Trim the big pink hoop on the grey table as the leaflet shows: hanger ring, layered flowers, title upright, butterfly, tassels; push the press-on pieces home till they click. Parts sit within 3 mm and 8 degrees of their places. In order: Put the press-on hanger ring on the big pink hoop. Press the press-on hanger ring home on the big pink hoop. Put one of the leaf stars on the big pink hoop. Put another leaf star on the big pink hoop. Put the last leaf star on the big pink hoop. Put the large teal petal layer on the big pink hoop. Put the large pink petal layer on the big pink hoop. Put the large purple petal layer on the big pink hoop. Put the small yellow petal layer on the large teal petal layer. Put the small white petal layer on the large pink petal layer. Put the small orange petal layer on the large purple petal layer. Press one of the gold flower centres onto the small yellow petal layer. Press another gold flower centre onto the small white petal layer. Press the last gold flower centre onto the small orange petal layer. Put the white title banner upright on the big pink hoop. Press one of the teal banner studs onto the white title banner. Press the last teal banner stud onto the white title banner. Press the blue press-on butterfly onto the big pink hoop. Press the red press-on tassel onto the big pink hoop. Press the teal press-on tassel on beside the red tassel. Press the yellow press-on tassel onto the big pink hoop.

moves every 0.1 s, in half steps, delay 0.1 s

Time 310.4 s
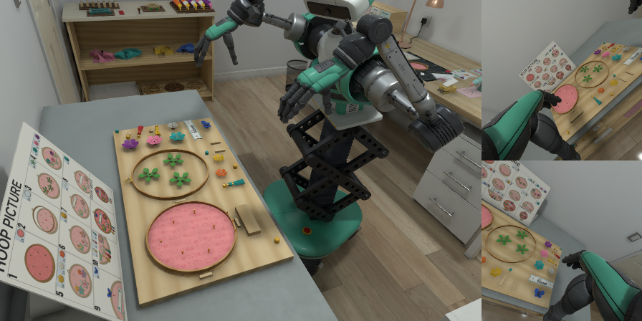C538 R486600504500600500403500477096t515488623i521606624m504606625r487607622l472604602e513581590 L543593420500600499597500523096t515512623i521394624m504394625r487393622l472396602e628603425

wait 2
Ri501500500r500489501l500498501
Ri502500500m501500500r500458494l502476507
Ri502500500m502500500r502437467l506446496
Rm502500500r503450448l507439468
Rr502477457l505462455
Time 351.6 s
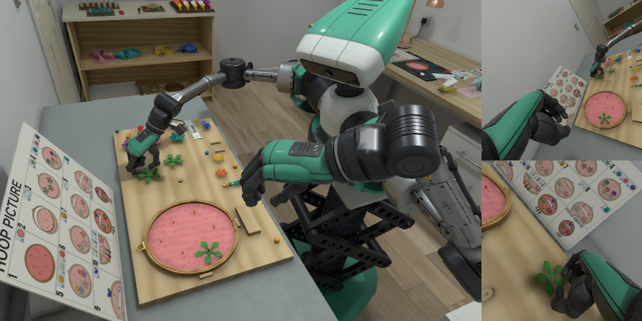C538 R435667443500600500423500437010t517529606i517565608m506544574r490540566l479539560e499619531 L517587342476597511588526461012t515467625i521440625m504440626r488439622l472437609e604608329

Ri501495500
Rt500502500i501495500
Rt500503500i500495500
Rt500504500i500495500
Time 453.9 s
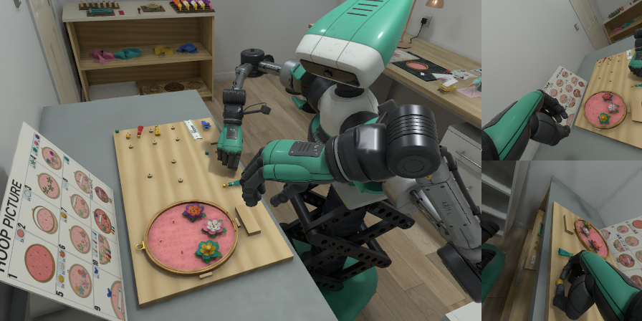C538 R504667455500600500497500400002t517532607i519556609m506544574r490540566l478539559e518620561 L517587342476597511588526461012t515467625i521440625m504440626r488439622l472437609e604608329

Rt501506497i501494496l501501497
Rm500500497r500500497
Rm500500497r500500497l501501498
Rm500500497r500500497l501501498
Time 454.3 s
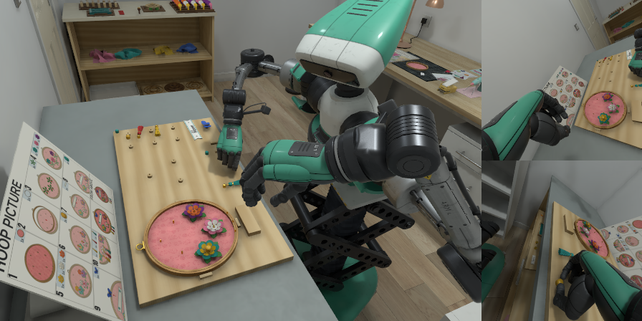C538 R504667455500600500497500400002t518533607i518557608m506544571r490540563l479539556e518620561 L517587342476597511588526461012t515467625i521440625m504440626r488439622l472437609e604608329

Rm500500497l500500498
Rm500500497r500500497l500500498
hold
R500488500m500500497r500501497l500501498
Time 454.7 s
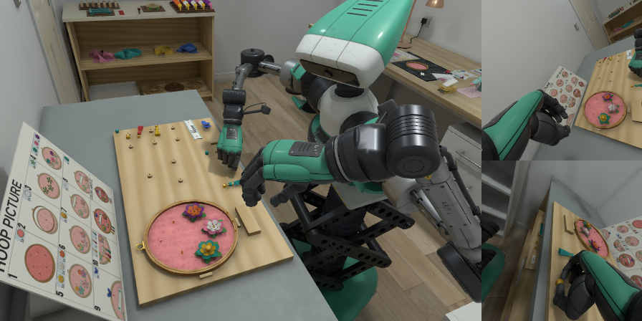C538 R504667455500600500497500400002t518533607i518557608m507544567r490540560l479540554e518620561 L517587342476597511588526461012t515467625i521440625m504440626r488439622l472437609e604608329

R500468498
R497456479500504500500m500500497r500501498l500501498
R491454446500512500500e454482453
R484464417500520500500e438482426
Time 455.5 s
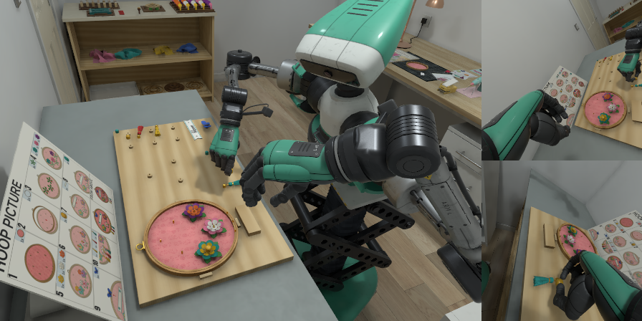C538 R500657433501600501480501402002t518533607i518557608m507545563r490542556l478541551e503616541 L517587341477597511588526461012t515467625i521440625m504440626r488439622l472437609e603608329

R479498391498526501500e471494389
R480500394498526501500e479494389
R478498393498526501500e489492390
R478502399500524502500
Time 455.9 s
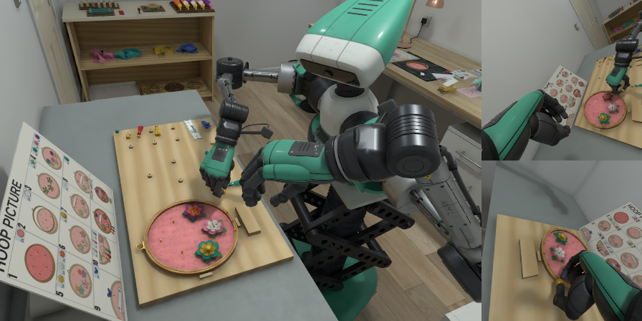C538 R495656410501600501462501407002t518533607i518557608m507545562r490542556l478541551e496615518 L517587342476597511588526461012t515467625i521440625m504440626r488439622l472437609e604608329

R482502411500520502500
R488510435498516501500
R491516463498510501500
R495516486
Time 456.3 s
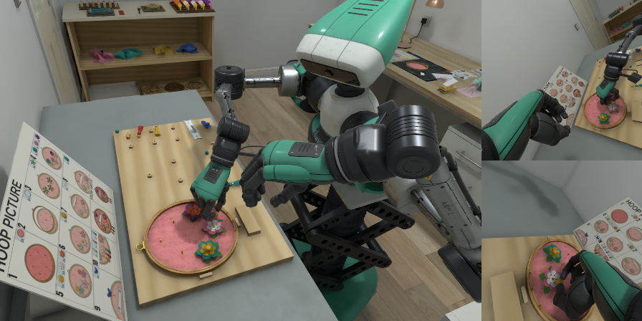C538 R492657392501600501449501414002t518533607i518557608m507545562r490542556l478541551e496614498 L517587341477597511588526461012t515467625i521440625m504440626r488439622l472437609e604608329

R499508498
R500502500
hold
hold
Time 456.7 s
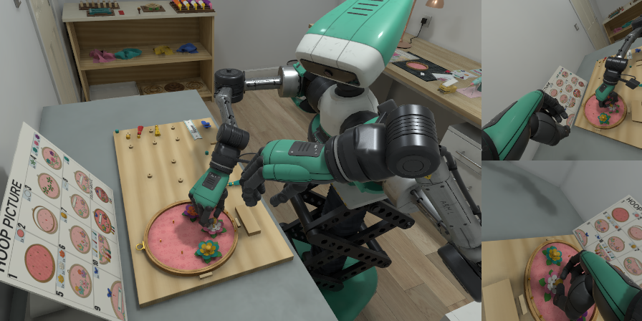C538 R491659390500600500447500415002t518533607i518557608m507545562r490542556l478541551e497615496 L517587342476597511588526461012t515467625i521440625m504440626r488439622l472437609e604608329

hold
R502506500
R502512499
R502516499
R500514500
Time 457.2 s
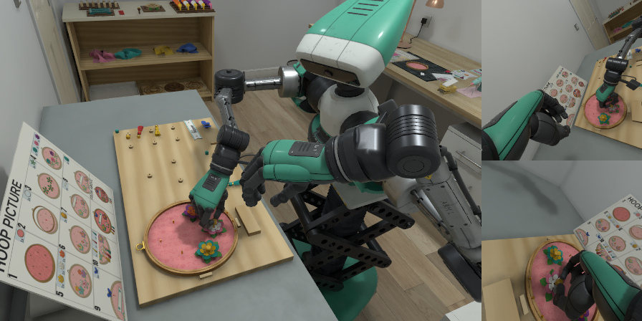C538 R491661390500600500447500415002t518533607i518557608m507545562r490542556l478541551e497616496 L517587342476597511588526461012t515467625i521440625m504440626r488439622l472437609e604608329

R500510502
hold
hold
hold
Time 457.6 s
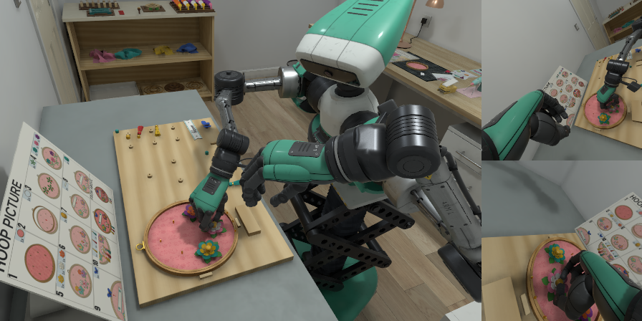C538 R491663390500600500447500415002t518533607i518557608m507545562r490542556l478541551e497617496 L517587341476597511588526461012t515467625i521440625m504440626r488439622l472437609e604608329

hold
R500500500t501510494i502490494m500500501
R500504500t501515491i503486491
R502508500i503485490
R502514500t501516491i503484490r499501500
R500518500t502516491m500500499
R500520500
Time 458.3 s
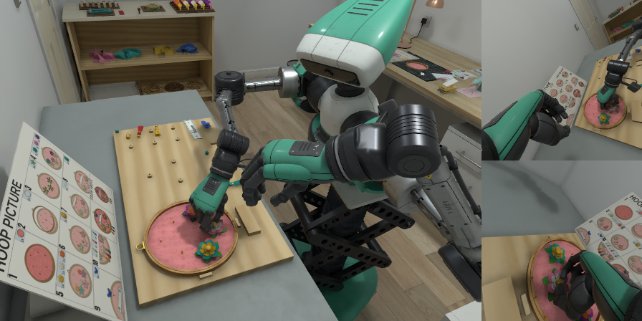C538 R491663390500600499447499415002t517533607i519557608m507545563r490542556l478541551e497618496 L517587342476597511588526461012t515467625i521440625m504440626r488439622l472437609e604608329

R502522500
R502518500
R502510500e499496498
R502502500
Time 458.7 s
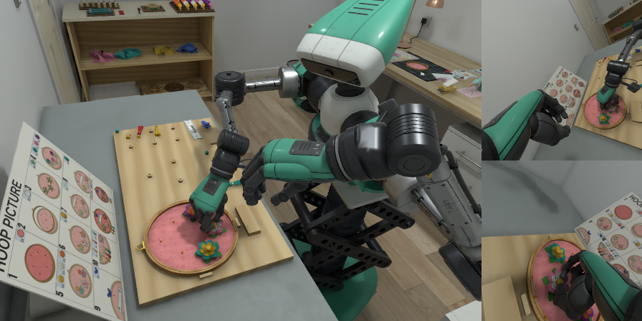C538 R491664390500600499447499415002t517534606i520557608m507545562r490543556l478541551e497618496 L517587342476597511588526461012t515467625i521440625m504440626r488439622l472437609e604608329

R502498500
R502494500
hold
hold
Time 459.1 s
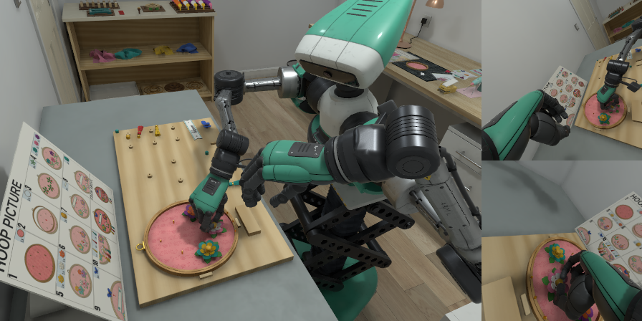C538 R491663390500600500447500415002t517533607i520556609m507545562r490543556l478541551e496617496 L517587341477597511588526461012t515467625i521440625m504440626r488439622l472437609e603609329

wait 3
R500498500
hold
R500496500
hold
hold
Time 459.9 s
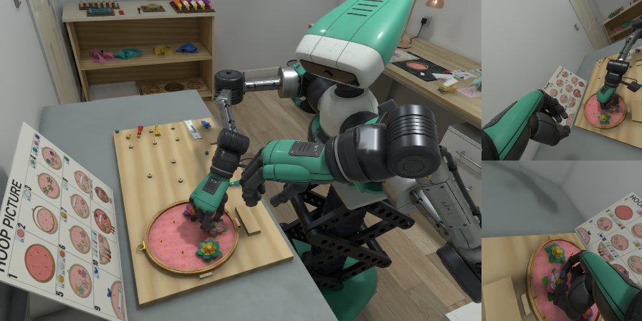C538 R491663390500600500447500415002t517533607i520556609m507545562r490543556l478541551e497617496 L517587342476597511588526461012t515467625i521440625m504440626r488439622l472437609e603608329

hold
R500502500t501509495i501491495
R500504500t500501500i500499500
Rt500499500i500501500
Rt500498500i500502500
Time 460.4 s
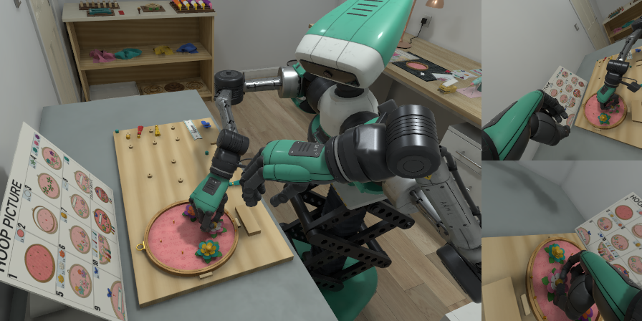C538 R491663390500600500447500415002t517533607i520556609m507545562r490543556l478541551e497617496 L517587342476597511588526461012t515467625i521440625m504440626r488439622l472437609e603608329

Rt500497500i500503500
R500494502t500494500i499508500m500499504r500499502l500499502
R494480507t500494499i498509499m500498507r500500504l501498505
R487468519t500497499m500498507r500499505l500499504
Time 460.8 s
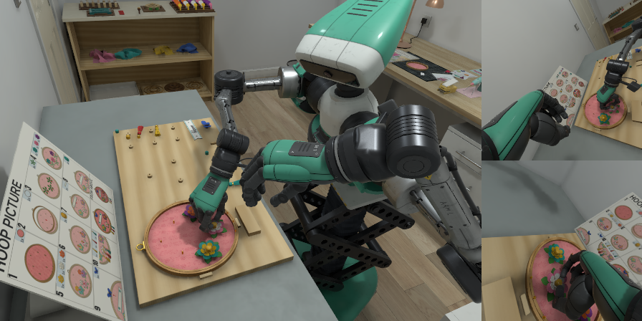C538 R491662390500600500447500415010t517528607i519562609m507544565r490542557l478541552e497617496 L517587341476597511588526461012t515467625i521440625m504440626r488439622l472437609e603608329

R464474544m500500506r500499503
R443486570t500501500m500501505r501497504l500500502e493494568
R431494581r500498504e496498580
R430498585r500499503e500502579
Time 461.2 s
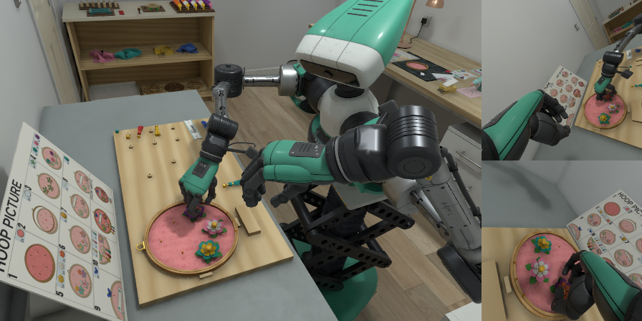C538 R482658401500600500447500415013t517527606i518567608m507543573r490540563l478540556e495615505 L517587341476597511588526461012t515467625i521440625m504440626r488439622l472437609e603608329

R430500585r500500502l500500502e506504574
R431498583m500500501
R431496583
R430500585l501500501
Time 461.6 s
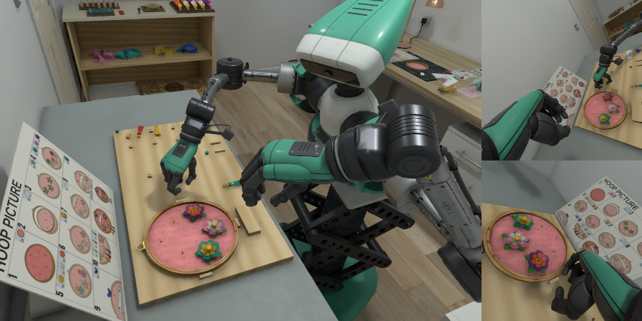C538 R467657419500600500447500415013t517527606i518567608m507544574r490540566l478540558e496616521 L517587342476597511588526461012t515467625i521440625m504440626r488439622l472437609e604608329

R429500585
R429498583e514500549
R431498583e514498543
R431498583e513500536
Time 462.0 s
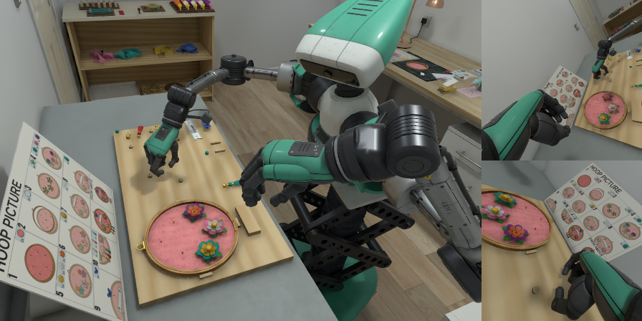C538 R452658437500600500447500415013t517527606i518567608m507544574r490540566l479540559e499617533 L517587342477597511588526461012t515467625i521440625m504440626r488439622l472437609e604608329

R431498583
R430498585
R430498585
R429498583
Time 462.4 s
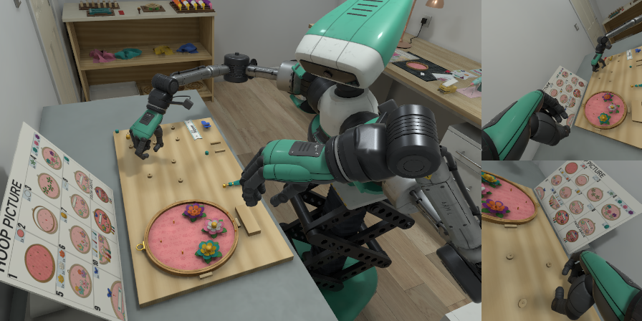C538 R437657455501600500448500415013t517527606i518567608m507544574r490540566l479540559e502618539 L517587342476597511588526461012t515467625i521440625m504440626r488439622l472437609e603609329

R431500583
R431498583e500496498
R430498585e497492489
R431498581e491494477
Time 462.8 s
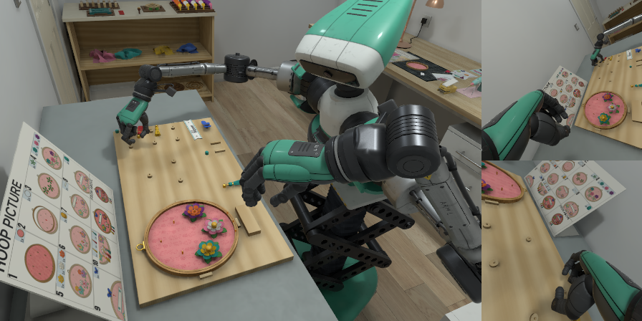C538 R422657473501600500448500415013t517527606i518567608m507544574r490540566l479540559e502618540 L517587342476597511588526461012t515467625i521440625m504440626r488439622l472437609e603609329

R440500573500500502500e489496472
R449504561
R465510540
R485518519
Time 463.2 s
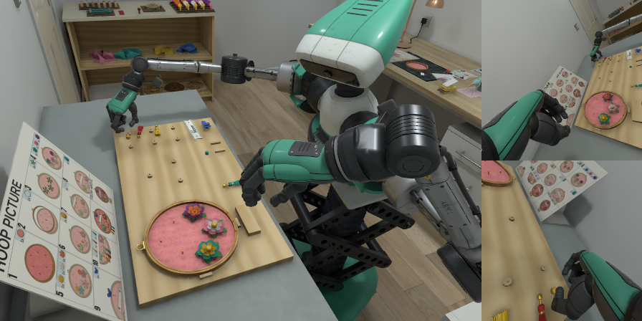C538 R410658487500600499448499415013t517527606i518567608m507544574r490540566l479540559e500617534 L517587342476597511588526461012t515467625i521440625m504440626r488439622l472437609e604608329

R496514507
hold
hold
hold
hold
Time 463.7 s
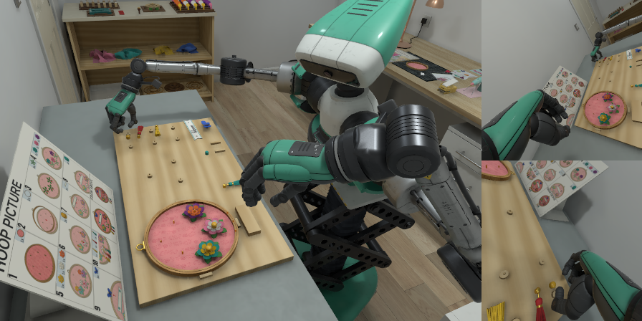C538 R409660489500600500448500415013t517527606i518567608m507544574r490540566l479540559e499618532 L517587342476597511588526461012t515467625i521440625m504440626r488439622l472437609e604608329

R500514500
R502528500
R502530500
R500524500
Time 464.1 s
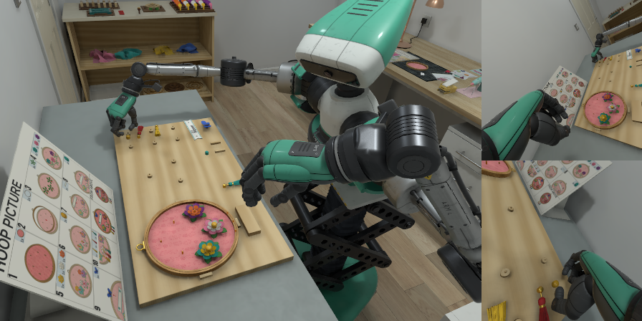C538 R409664489500600500448500415013t517527606i518567608m507544574r490540566l479540559e499619532 L517587342476597511588526461012t515467625i521440625m504440626r488439622l472437609e604608329

R500516500
R502510500
R502504500
R500502500
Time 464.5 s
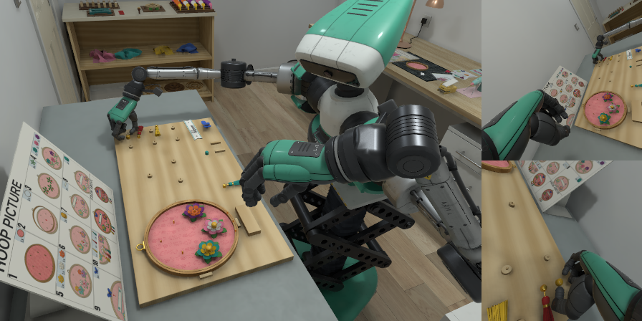C538 R409667489500600500448500415013t517527606i518567608m507544574r490540566l479540559e500621532 L517587342476597511588526461012t515467625i521440625m504440626r488439622l472437609e604608329

hold
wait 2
Rt500505500i500495500
hold
Ri500495500
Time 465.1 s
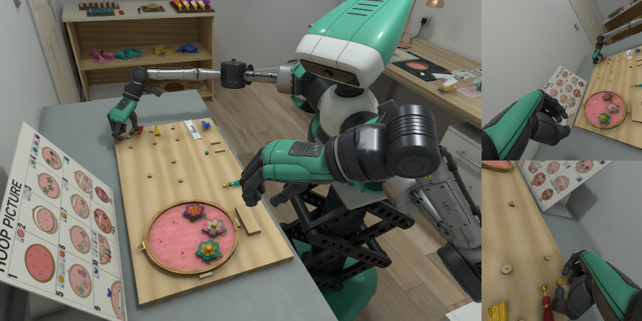C538 R409667489500600500448500415012t517528607i518566608m507544574r490540566l479540559e499621532 L517587342476597511588526461012t515467625i521440625m504440626r488439622l472437609e604608329

Ri500495500
Rt500501500i501495500
Rt500502500i501495500
Rt500503500i501495500
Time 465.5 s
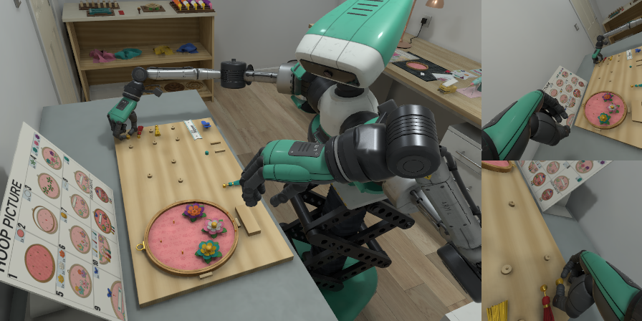C538 R409667489500600500448500415004t517532607i518559608m507544574r490540566l479540559e499621532 L517587342476597511588526461012t515467625i521440625m504440626r488439622l472437609e604608329

Rt500504500i500495500
Rt500501499i500498499
Rt501503497i501496497m500500498r500501498l500500499
Rt501504497i501496496m500500497r500500497l500500497
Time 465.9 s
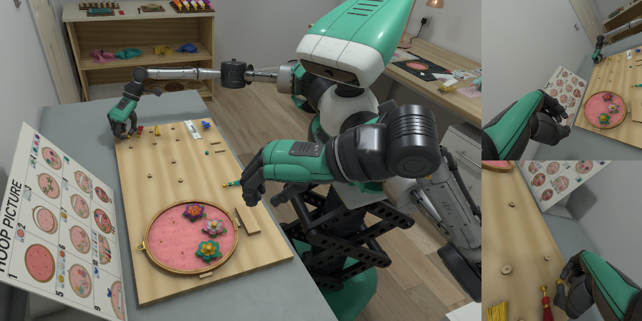C538 R409667489500600500448500415002t517533608i518557609m507544574r490540566l479540559e499621532 L517587342476597511588526461012t515467625i521440625m504440626r488439622l472437609e604608329

Rt501506497i501494497m500500497
Rt500506497i501493497m500500497r500500497
Rt500507497i501492497m500500497r500500497l501501498
Ri502492496m500500497l501501498
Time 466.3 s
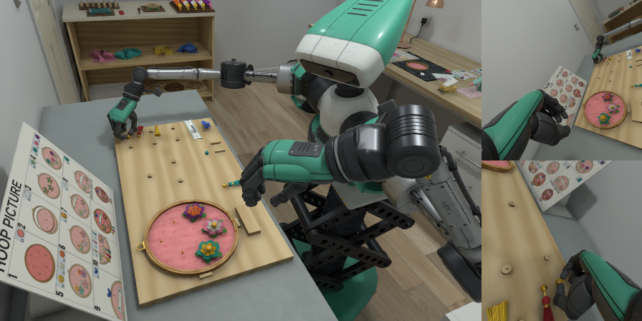C538 R409667489500600500448500415002t518533607i518557608m507544571r490540562l479540556e499621532 L517587342476597511588526461012t515467625i521440625m504440626r488439622l472437609e604608329

Rm500500497r500500497l501501498
R500496500m500500497l500500498
R502480500
R506462493m500500497r500501498l500500498
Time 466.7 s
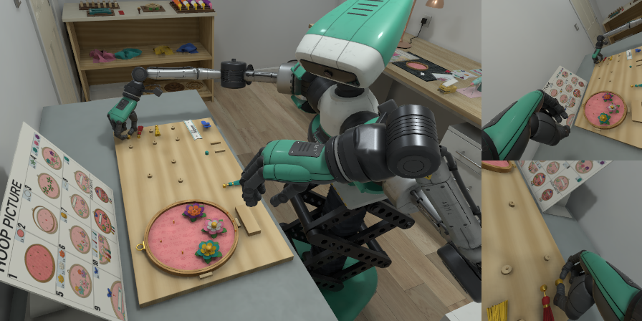C538 R409667489500600500448500415002t517533607i520556609m507544567r490540559l479541553e499621532 L517587342476597511588526461012t515467625i521440625m504440626r488439622l472437609e604608329

R523452473
R543454447e510484532
R557472430t502507496m500501498r499501499l500501499e512486534
R564490419e510496525
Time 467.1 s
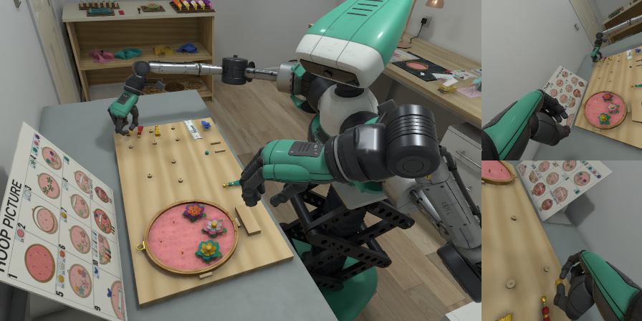C538 R413658483500600500447500415002t517533607i520556609m507544564r491541557l479541552e501618536 L517587342477597511588526461012t515467625i521440625m504440626r488439622l472437609e604608329

R567498416
R567498416r500502499
R567498416
R568498414
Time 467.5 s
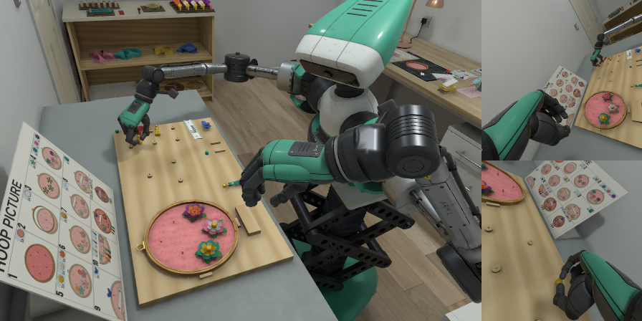C538 R427657466500600500447500415002t518533607i520556609m507545563r490542556l478542551e502618540 L517587342477597511588526461012t515467625i521440625m504440626r488439622l472437609e603608329

R568500414e492494483
R567500416e491490479
R567500416
R567500416
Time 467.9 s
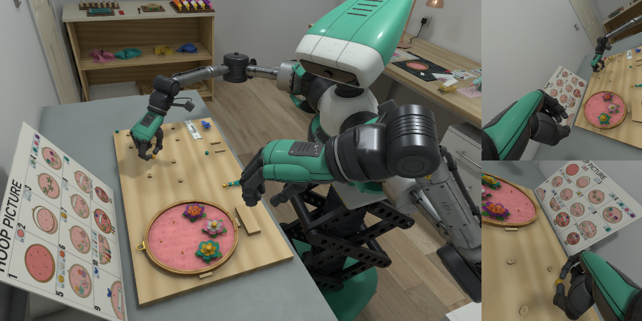C538 R442657448500600500447500415002t518533607i520556609m507545563r490543556l478542551e501617538 L517587342477597511588526461012t515467625i521440625m504440626r488439622l472437609e604608329

R565498416
R565498416
R567500416e484490448
R567500416
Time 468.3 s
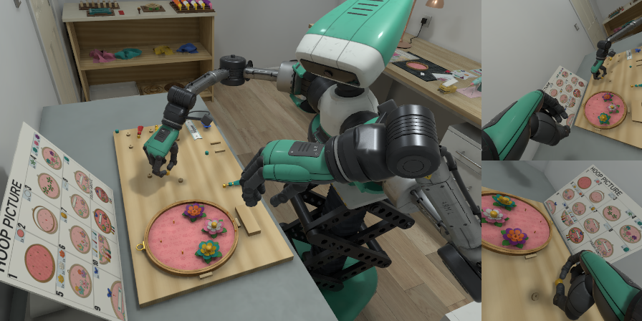C538 R456657429500600500447500415002t518533607i520556609m507545563r490543556l478542551e498617529 L517587342477597511588526461012t515467625i521440625m504440626r488439622l472437609e604608329

R567498416
R567498418
R558502428
R548506440e498494446
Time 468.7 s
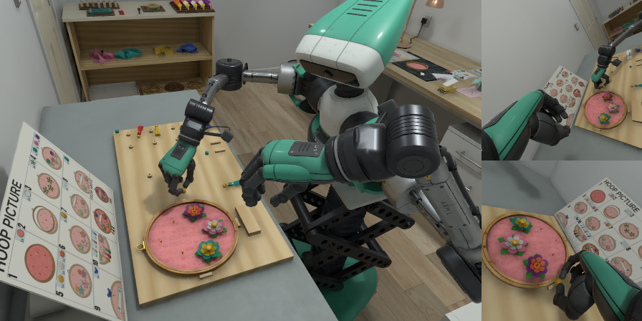C538 R470657411500600500447500415002t518533607i520556609m507545563r490543556l478542551e496615516 L517587342477597511588526461012t515467625i521440625m504440626r488439622l472437609e603608329

R531512460
R515516481
R505514495
hold
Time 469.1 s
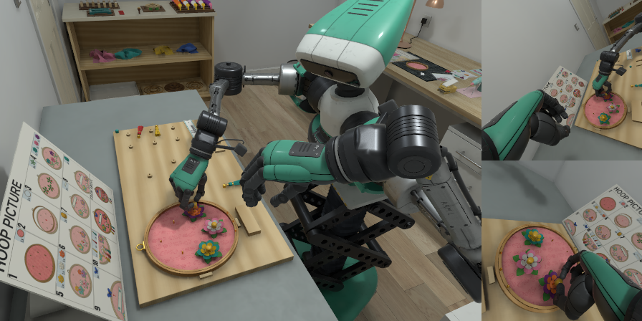C538 R477659402500600500447500415002t518533607i520556609m507545563r490543556l478542551e495615508 L517587341476597511588526461012t515467625i521440625m504440626r488439622l472437609e604608329

hold
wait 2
R500504502
R500508502
R500512500
